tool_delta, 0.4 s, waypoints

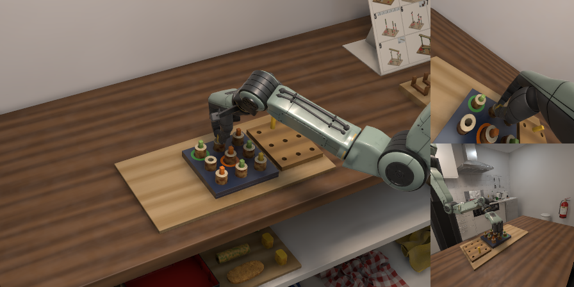R 47 1098 1393, -4 100 7, -40 -8 91, 0, tips 20 45 149, 22 70 151, 8 53 80, -14 51 71. Camera 1174, 2 63 78, 100 -3 0

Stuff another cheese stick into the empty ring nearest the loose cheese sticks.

R500500502500500500501t500499500i500501500m500500501r500500500
